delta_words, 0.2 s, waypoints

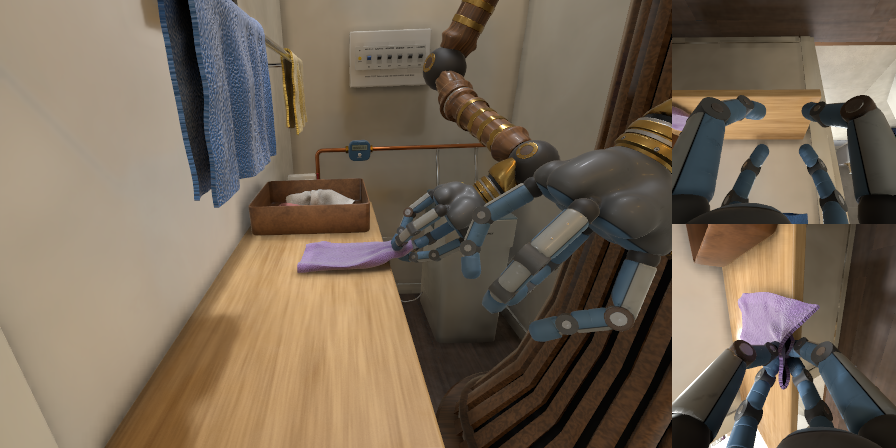R 129 305 639, -78 61 13, 37 61 -71, 10, tips 0 -14 180, 16 1 181, 2 15 182, -12 -3 179. L 186 218 324, -58 81 1, 56 41 -72, 70, tips 0 45 179, 45 0 179, 0 -45 179, -45 0 179. Base. Camera 1202, -1 36 93, 100 3 0

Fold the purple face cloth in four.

R right 1 up 22 near 2 tipnear 1 tipright 3 close 9t500515491i476499486m498475485r519503489 L right 0 open 1t500500500i500500500m500500500r500500500 B500500500
